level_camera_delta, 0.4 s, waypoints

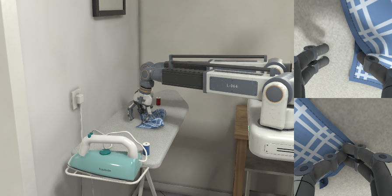R -18 557 1678, -9 99 6, -81 -11 58, 0, tips 0 -3 141, 12 6 144, -12 6 144. L -47 546 1519, -23 97 8, 91 25 -33, 44, tips 0 31 145, 12 -30 147, -12 -30 147. Camera 1451, 0 28 96, 100 0 0

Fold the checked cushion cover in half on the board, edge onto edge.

R501502500500500500500t500499504i500497502m500498502 L500502500500500500502t500501501i500500500m500500500
